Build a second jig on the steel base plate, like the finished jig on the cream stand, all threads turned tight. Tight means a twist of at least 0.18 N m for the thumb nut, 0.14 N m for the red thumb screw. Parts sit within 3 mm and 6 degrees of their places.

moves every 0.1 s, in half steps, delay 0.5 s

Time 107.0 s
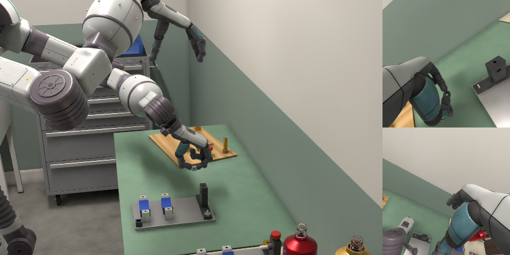C521 R486586635499600501600501504119t521486652i530630654m506630655e419591543 L500696654499600502402499482005t524462634i527427636m509445582e414632744

L500516496
L500510500
hold
hold
hold
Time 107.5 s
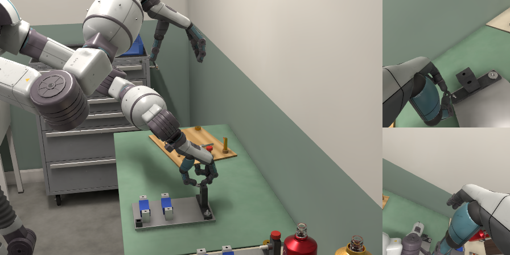C521 R486586635499600501600501504119t521486652i530630654m506630655e419591543 L504702640499600501402499481005t524462634i527427636m509445582e415635732

L502502500
L504506498500500498500
L506508497
L506508497
L504508496
L502510498
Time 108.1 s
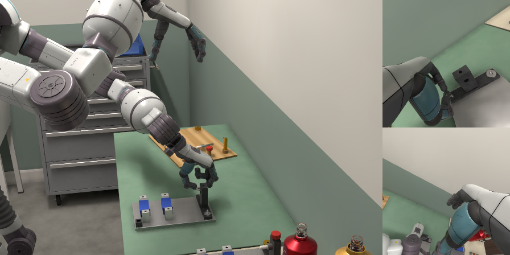C521 R486586635499600501600501504119t521486652i530630654m506630655e419591543 L504704640499600501402499482005t524462634i527427636m509445582e415635732

L500512500
L500512500
L500498500
hold
hold
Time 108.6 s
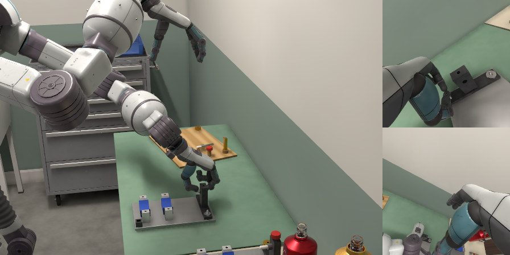C521 R486586635499600501600501504119t521486652i530630654m506630655e419591543 L505707639500600501402500482005t524462634i527427636m509445582e415636730

hold
hold
hold
L500496500
L500490500
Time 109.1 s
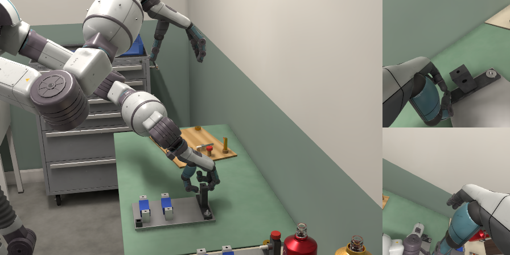C521 R486586635499600501600501504119t521486652i530630654m506630655e419591543 L505707639500600501402500482005t524462634i527428636m509445582e415636730

L500490500
hold
hold
hold
L500504500
L500508500
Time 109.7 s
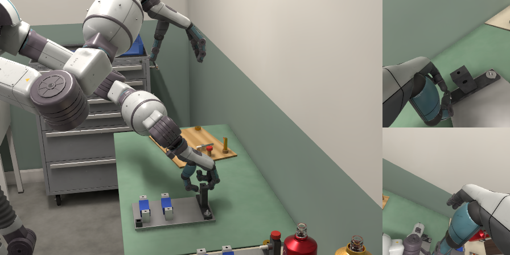C521 R486586635499600501600501504119t521486652i530630654m506630655e419591543 L505706639500600501402500482005t524462634i527428636m509445582e415636730

L498510500502500500500
L498510500
L500512500
L500512500
L498510500
L500510500
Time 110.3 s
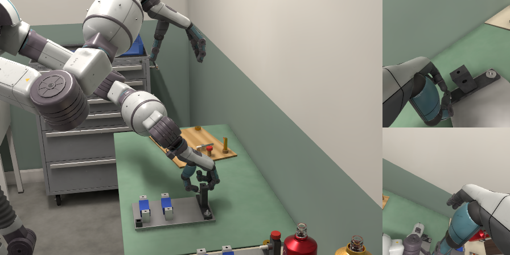C521 R486586635499600501600501504119t521486652i530630654m506630655e419591543 L505707639500600502402500482005t524462634i527428636m509445582e415636730

L500512500
L500508500
hold
L500500500
hold
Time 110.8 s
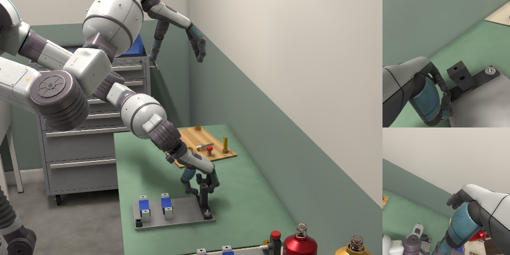C521 R486586635499600501600501504119t521486652i530630654m506630655e419591543 L505710639500600502402500482005t524462634i527428636m509445582e414638729

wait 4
Lt500497499i500503499m500500499
Lt500499500i500501500m500500499
Lt500501500i500499500m500500501
Lm500500501
Lt500502500i500498500
Lt500502500i500496500m500500502
Lt500505500i499493500m500500503
Lt500507501i499491500m500501506
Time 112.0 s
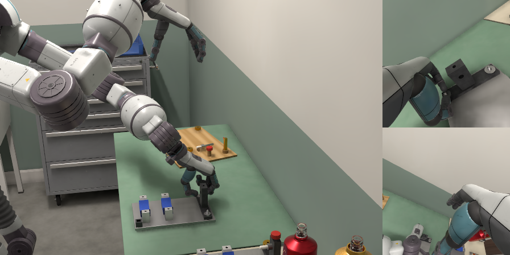C521 R486586635499600501600501504119t521486652i530630654m506630655e419591543 L505711639500600502402500482006t524463634i527427636m509445582e414638729

Lt500504499i499493499m500500507
Lt500501499m500500506
Lt500498499m500500504
Lt500498500m500500503
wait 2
L500488500
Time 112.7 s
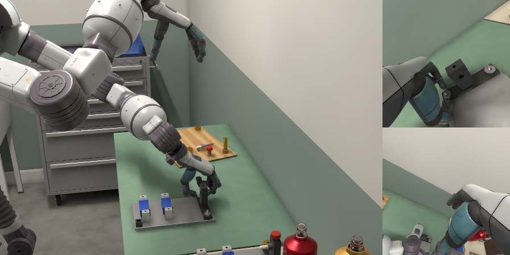C521 R486586635499600501600501504119t521486652i530630654m506630655e419591543 L505711639500600502402500482017t524469633i526417635m509446589e414638729

L500476500
L502468500
L500470500
L500474500
L500480500
hold
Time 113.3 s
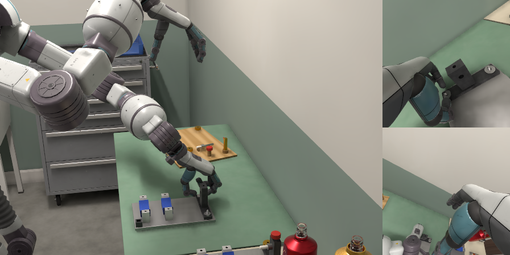C521 R486586635499600501600501504119t521486652i530630654m506630655e419591543 L505709639500600502402500482015t524467633i526417635m509446593e414637729

hold
hold
hold
hold
Lt501503505i499495507
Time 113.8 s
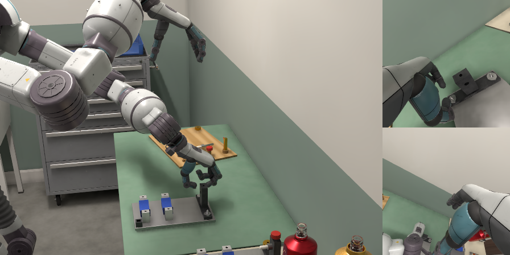C521 R486586635499600501600501504119t521486652i530630654m506630655e419591543 L505702639500600502402500482015t524467633i526417635m509446593e415636731

Lt500515516i496481517
Lt500530520i496465518
Lt499536514i498466510
Lt499531503i500475500
Lt497518498
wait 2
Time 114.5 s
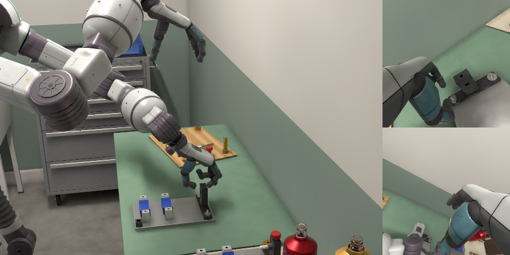C521 R486586635499600501600501504119t521486652i530630654m506630655e419591543 L505702639500600502402500482024t525472640i524409644m509446593e415636730

L503488510t500499500i500505501
L506478523t500496501i500511502
L512476539500498500500t500493501i500513501e503482532
L515480554500496500500t500491501i500512501e502482540
L519478570500494500500t500489500i500511500
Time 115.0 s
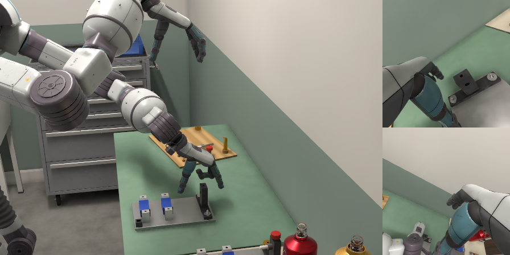C521 R486586635499600501600501504119t521486652i530630654m506630655e419591543 L505702639500600502402500482084t522513652i522371653m509446593e415636730

L522482583500494502500t500489500i500511500
L525480591500494500500t500489500i500511500
L526480595500492500500t500489500i500510500e490480557
L526482597500492500500t500489500i500510500e490478555
L526482595500492500500t500489500i500511500e488480553
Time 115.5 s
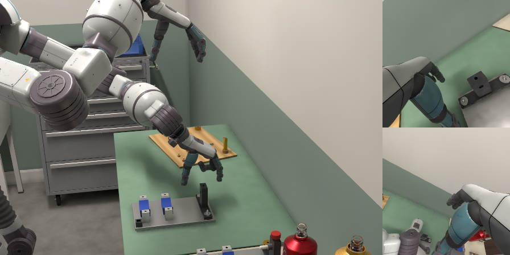C521 R486586635499600501600501504119t521486652i530630654m506630655e419591543 L508697649500600502402501479068t521504653i522386655m509446593e415632740

L526486597500492500500t500489500i501511500e487484551
L528484597500492500500t500490500i501511500e487484549
L528484597500492500500t500490500i501506500e487482547
L526488597500494500500t500490500i500504500e486482543
L526488597500494500500t500490500i500504500e486484541
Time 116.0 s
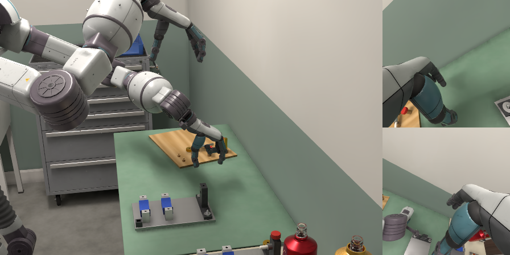C521 R486586635499600501600501504119t521486652i530630654m506630655e419591543 L514692672500600502404501474045t521489653i522402655m509446593e413628753

L526486597500492500500t500500499i500503500m500500499e486482537
L526494599500492500500t500497499i501507499m500500496e486486535
L527490593500492498500t500499500i500501500m500500501e489486531
L523494587500492500500m500500502e491488525
L522498577500494500500t500501501e492490517
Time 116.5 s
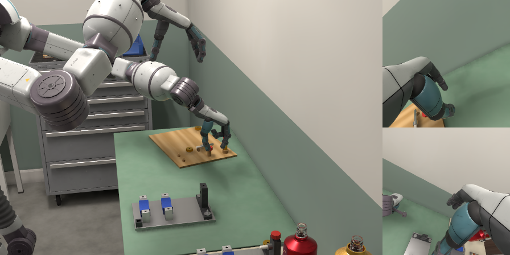C521 R486586635499600501600501504119t521486652i530630654m506630655e419591543 L521688699500600502406500467022t521473653i523415655m509446593e409624766

L517502564t500498500i500503500m500500499e495492514
L513508548502496498500t500499500i500499500m499500500
L507516527t500497500i500501500
L503518510i500498500m500500501
L500512502500500500500
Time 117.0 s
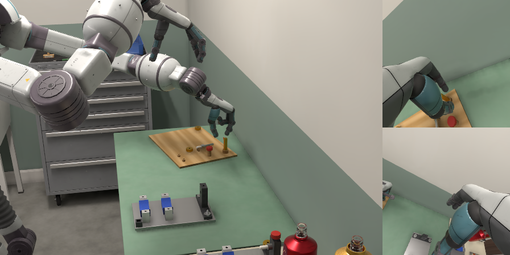C521 R486586635499600501600501504119t521486652i530630654m506630655e419591543 L529685727499600501408500460015t521468653i523419655m509446593e405619775

L500508500
L500504500
hold
hold
hold
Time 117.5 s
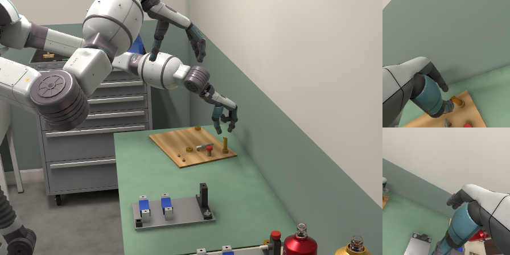C521 R486586635499600501600501504119t521486652i530630654m506630655e419591543 L531688736500600502409501458013t522466653i523419655m508446593e404620776

L502512498500498500500
L504526496500494500500
L502536496498494500500
L502538498500496500500
L500534502
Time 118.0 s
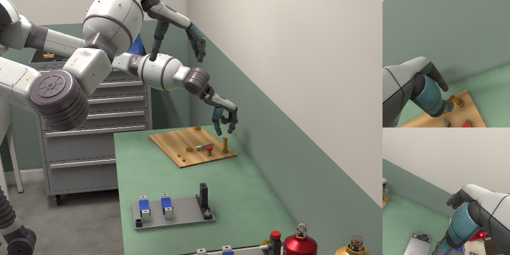C521 R486586635499600501600501504119t521486652i530630654m506630655e419591543 L531689736500600502409500458013t522466653i523418655m509446593e404620776

L500524500
L500510500
hold
hold
L500502500t500496500i500502500
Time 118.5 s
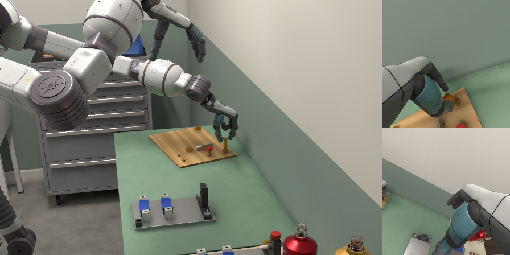C521 R486586635499600501600501504119t521486652i530630654m506630655e419591543 L532698735499600502411500454013t522466653i523418655m509446593e405624772

Lt500495500i500504500
Lt500495500
Lt499495500i500504500
Lt500496500i501504500
Lt500495500i501504500
Lt500495500i500504500
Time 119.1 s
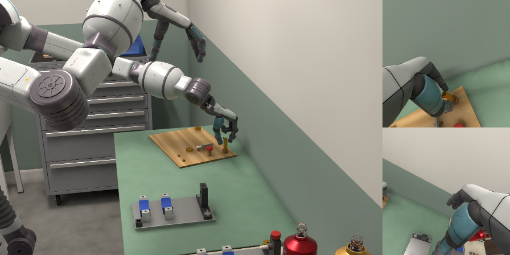C521 R486586635499600501600501504119t521486652i530630654m506630655e419591543 L532699735500600502411500454011t522464653i523419655m509446593e405625771

Lt500495500i500504500
Lt500498499i500502499
Lt501492497i501508497m500500497
Lt501486495i502513495m500501496
Lt502484495i503515495
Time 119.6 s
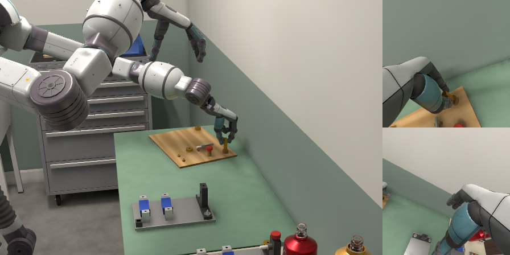C521 R486586635499600501600501504119t521486652i530630654m506630655e419591543 L532699735500600502411500454001t522457653i524425655m509446593e405625771

Lm500500496
Lm500500496
Lm500500496
Lm500500496
hold
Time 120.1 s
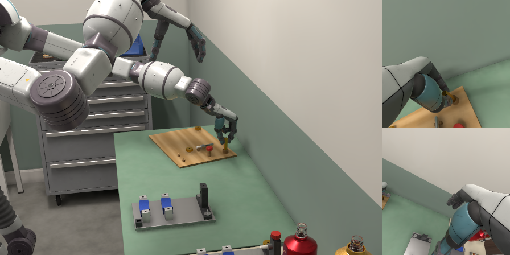C521 R486586635499600501600501504119t521486652i530630654m506630655e419591543 L532700735500600502411500454000t521454653i524427654m509446590e405625771

L500494500m500500496
L500482500
L500470500m500500497e501484512
L498466498e503482512
L495466489m500499498e501486510
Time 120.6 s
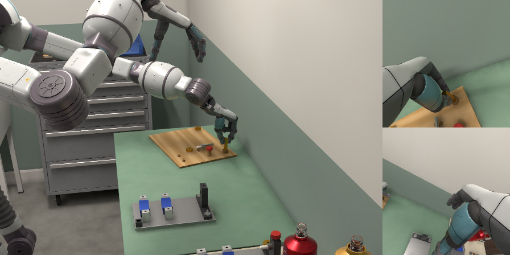C521 R486586635499600501600501504119t521486652i530630654m506630655e419591543 L532699735500600502411500454000t521454653i525427654m509446584e405625771

L488464479e499488510
L479460466e499490510
L473456453500502500500e499490508
L466456438e500492502
L461454426500502502500e504494498
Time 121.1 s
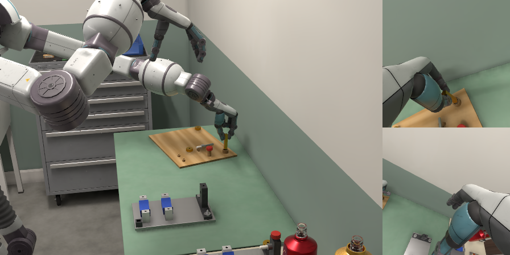C521 R486586635499600501600501504119t521486652i530630654m506630655e419591543 L532693735500600502411501454000t521454653i525427654m509446580e405622774

L456458417500504502500e507496493
L453462413500504502500e509498489
L455460413e512496485
L451466412500504502500e514500479
L451470412e515502475
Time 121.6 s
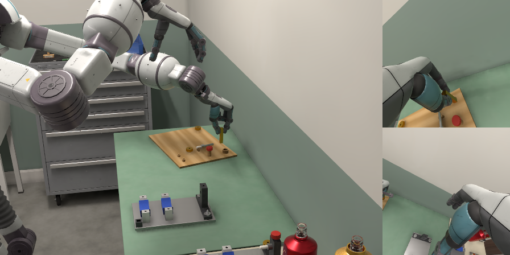C521 R486586635499600501600501504119t521486652i530630654m506630655e419591543 L524682722501600502411501455000t521454653i525427654m509445579e405619776

L453468411500504502500t503486495m500499499e517502470
L451470408e520504464
L451474410500502502500e520504462
L451476408500504502500e522504458
L451476408e523504454
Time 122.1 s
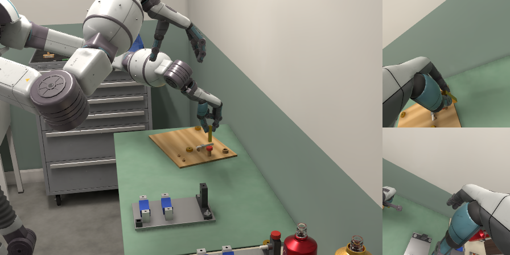C521 R486586635499600501600501504119t521486652i530630654m506630655e419591543 L513672701500600501409501458000t521454653i525427654m509445579e407619773

L449480410500504502500e521506450
L451480408e522506446
L449486408500502500500e520506442
L449490408500504500500e519508438
L451490408e519508436
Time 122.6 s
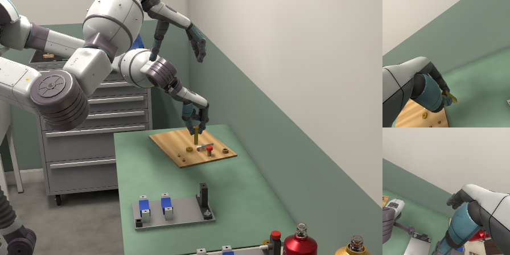C521 R486586635499600501600501504119t521486652i530630654m506630655e419591543 L498664674500600501408501461000t522454653i525427654m509444578e413621761

L449494408500504502500e517510431
L449500408e514512427
L451500408500502500500e519492430
L449508410500504500500e523480432
L449514410e515492429
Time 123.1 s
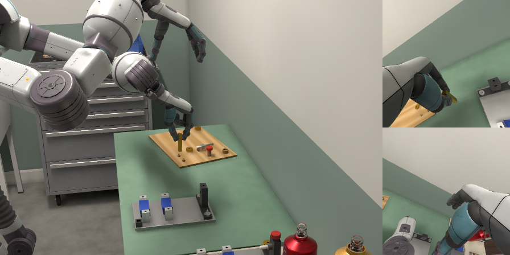C521 R486586635499600501600501504119t521486652i530630654m506630655e419591543 L484660650500600501407501464000t522454653i525427654m509444578e419623745

L451522412500504502500t504486495e504512424
L451530412e496522423
L454544419500504500500e491526429
L457556427e487530436
L466566440498502500500e481532450
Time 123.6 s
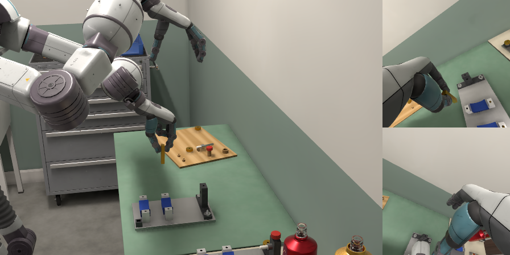C521 R486586635499600501600501504119t521486652i530630654m506630655e419591543 L470661625500600501406501466000t522454653i525427654m509444578e423622725

L476572457498504500500e479532466
L485570474e482530480
L491562487e485528490
L497548494e488520497
L498532496
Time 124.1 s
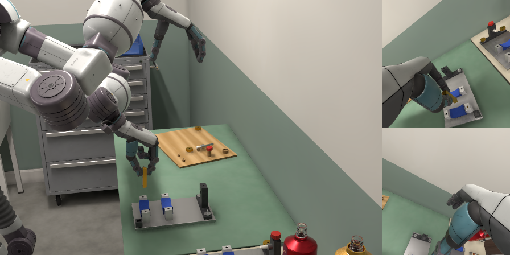C521 R486586635499600501600501504119t521486652i530630654m506630655e419591543 L458673603500600501405500469000t523454653i525427654m509444578e420629707

L498522500
L498514500
L500504500
hold
hold
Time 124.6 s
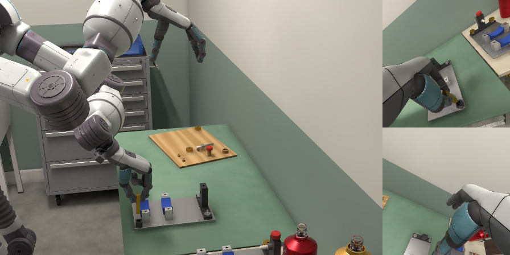C521 R486586635499600501600501504119t521486652i530630654m506630655e419591543 L455688597499600501405500470000t523454653i525427654m509444578e417635703

L500502502
L500504502500500498500
L498508504
L497508506500500498500
L499510506500500496500
L500510502
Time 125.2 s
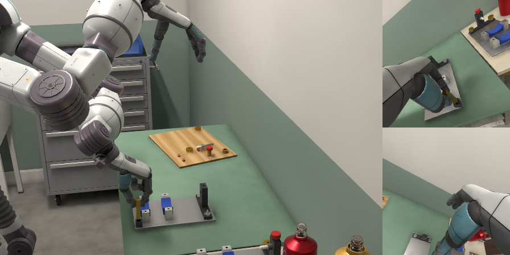C521 R486586635499600501600501504119t521486652i530630654m506630655e419591543 L455692597500600501404500470000t523454653i525427654m509444578e416636703

L500512500
L500510500
L500512500
L500512500
L500512500
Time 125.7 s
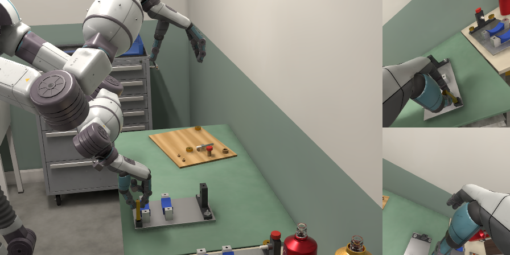C521 R486586635499600501600501504119t521486652i530630654m506630655e419591543 L454694598502600501404502471000t523454653i525427654m509444578e415638704

L500510500
L500510500
L500506500
hold
hold
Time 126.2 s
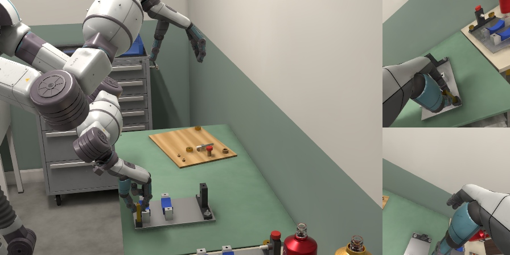C521 R486586635499600501600501504119t521486652i530630654m506630655e419591543 L454697598502600501405502470000t523454653i525427654m509444578e415639704

Lt502492497i501509497
Lt500499500i500502500
Lt500501500i500499500
L500500500
Li500499500
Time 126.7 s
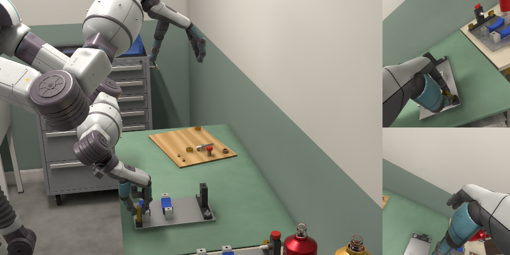C521 R486586635499600501600501504119t521486652i530630654m506630655e419591543 L454699598502600501404502470000t523454653i525427654m509444578e414640704

Lt500501500i500499500
Lt500504500i499496500
Lt500509500i499493500m500501506
Lt500507500i499495500m500501507
Lt499504500i499498500m500500507
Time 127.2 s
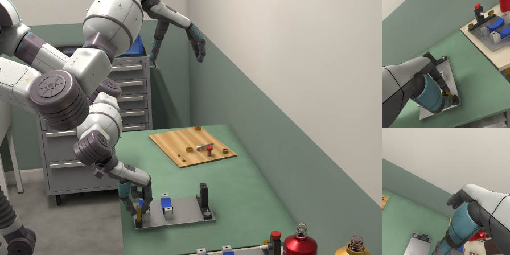C521 R486586635499600501600501504119t521486652i530630654m506630655e419591543 L454699598502600501404502470001t522456653i525425655m509444578e414640704

Lm500500508
hold
Lm500501505
Lm500500503
hold
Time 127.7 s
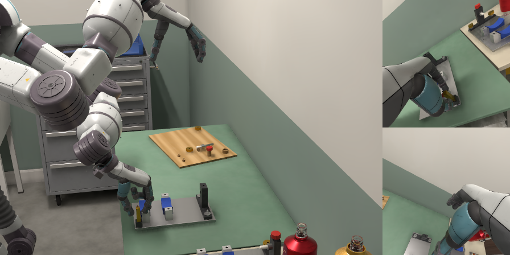C521 R486586635499600501600501504119t521486652i530630654m506630655e419591543 L454699598502600501404502470011t522464653i524419655m509445585e414640704

L500498500t500503500i499498500
L500488500t500506500i499494500e508490501
L500476502t500508500i499493500e510484503
L503470508e509486509
L504468519e510488519
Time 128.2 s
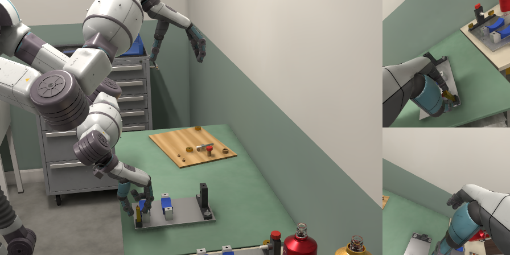C521 R486586635499600501600501504119t521486652i530630654m506630655e419591543 L454699598502600501404502470011t521464653i523419655m509446592e414640704

L508468537i500499500e510488537
L515468554e511486553
L519472572500502502500e509484571
L519480584e503486585
L524484595e500484593
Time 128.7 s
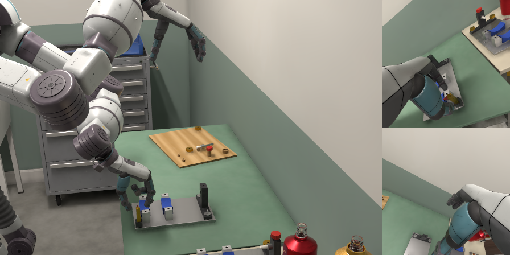C521 R486586635499600501600501504119t521486652i530630654m506630655e419591543 L455693600502600501404502470022t521472653i522413655m509445593e416637706

L526486599e494482596
L526492601502502500500e490484597
L526494601e486482597
L524498603500502502500e480482596
L524496601500502502500e476480594
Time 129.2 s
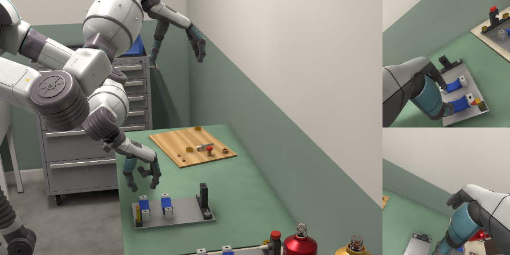C521 R486586635499600501600501504119t521486652i530630654m506630655e419591543 L460686620502600501404502472023t521472653i522412655m509445593e418632727

L526498601e473478590
L526502601e471478587
L526500601500502500500e467476587
L524502601e463476583
L525502603500502502500e460476578
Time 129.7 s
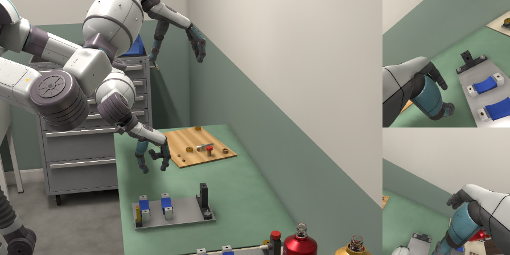C521 R486586635499600501600501504119t521486652i530630654m506630655e419591543 L466684648501600501404502473023t521472653i522412655m509445593e413627753

L525504603e458476574
L524506601500502500500e457476570
L524506601e457476566
L524504601500502500500e455474562
L524506601e456476558
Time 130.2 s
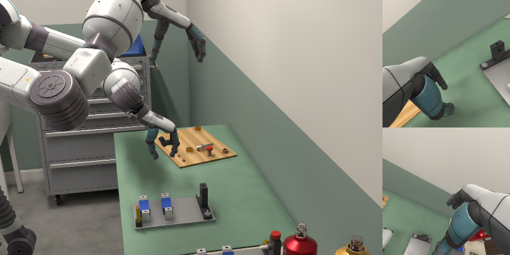C521 R486586635499600501600501504119t521486652i530630654m506630655e419591543 L473685676501600501403501475023t521472653i522412655m509445593e404621776

L525506603e456476554
L524510603500502500500e457478550
L526506601500502500500e457476544
L526508601e460478540
L524510601500502500500e462480536
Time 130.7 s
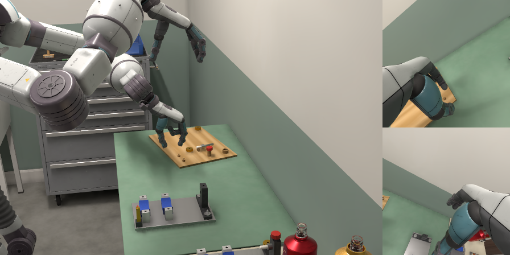C521 R486586635499600501600501504119t521486652i530630654m506630655e419591543 L480686704501600501403501477023t521472653i522412655m509445593e392614794

L522512601e464482533
L526506601500502500500e467480529
L526508601e471482525
L524514601e474486521
L524512601500502500500e476488518
